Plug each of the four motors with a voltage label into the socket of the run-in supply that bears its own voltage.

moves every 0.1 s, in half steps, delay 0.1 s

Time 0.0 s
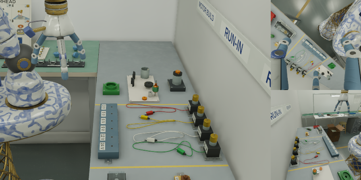C529 R450600469500600500467500595142t500418647i571541647m429541647e377543504

hold
R508500502498504501500t500506500i495497500m505497500
R521500508497512502500t500512500i490494500m510494500
R539502513493522504500t500511500i490494500m510494500
R554506515492530505500t500509499i491495499m509495499
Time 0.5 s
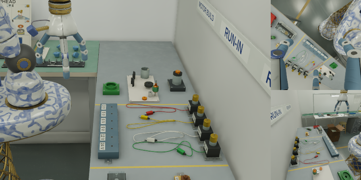C529 R453600470499600499473501596130t500427647i563537647m437537647e379542505

R563510517490536506500t500506500i491495500m509495500
R565514521489538505500t500505500i490495500m510495500
R562518520489536505500t500506500i490494500m510494500
R561520518490536506500t500507500i490494500m510494500
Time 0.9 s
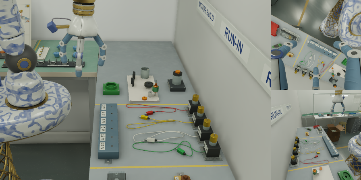C529 R466602474493599492499508600108t500435647i552530647m448530647e395538513

R561522518490536506500t500508500i490494500m510494500
R561526518490536504500t500508500i490494500m510494500
R557528516490536504500t500508500i490494500m510494500
R557532516489536505500t500508500i490494500m510494500
